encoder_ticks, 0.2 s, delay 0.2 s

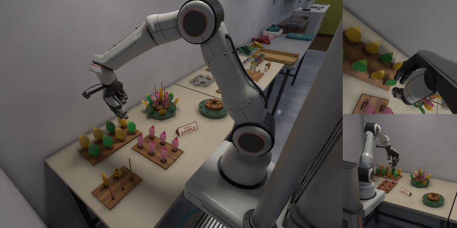R joints -15 27 95 -46 59 22, 643 73 155, -35 -25 -90, 93 -22 -30, 19, tips 22 46 176, 33 87 178, 9 87 178, -13 57 94, -30 56 85. Torso joints 551. Base. Camera -41 508 698, 53 -62 -57, -76 -65 -1
1879,2351,3129,1521,2724,2296,19,22,46,176,33,87,178,9,87,178,-13,57,94,-30,56,85,551,0,0,2048

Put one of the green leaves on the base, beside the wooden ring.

1795,2468,2968,1523,2781,2176,20,21,45,176,34,87,178,9,88,178,-13,57,94,-30,56,85,551,0,0,2048
